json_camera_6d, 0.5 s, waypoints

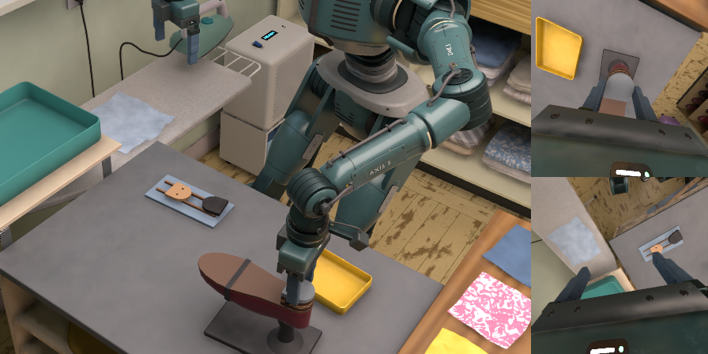R -194 -283 1646, -6 77 64, 65 52 -56, 110. L 59 185 1289, -5 77 64, -45 55 -70, 47. Camera 1132, 6 -77 -64
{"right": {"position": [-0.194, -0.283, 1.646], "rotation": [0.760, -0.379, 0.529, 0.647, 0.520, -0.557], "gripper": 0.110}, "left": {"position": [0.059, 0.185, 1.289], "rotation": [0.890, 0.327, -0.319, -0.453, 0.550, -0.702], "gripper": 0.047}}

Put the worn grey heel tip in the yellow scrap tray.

{"right": {"position": [-0.194, -0.283, 1.646], "rotation": [0.760, -0.378, 0.529, 0.647, 0.520, -0.557], "gripper": 0.110}, "left": {"position": [0.059, 0.174, 1.280], "rotation": [0.890, 0.327, -0.319, -0.454, 0.549, -0.702], "gripper": 0.033}}
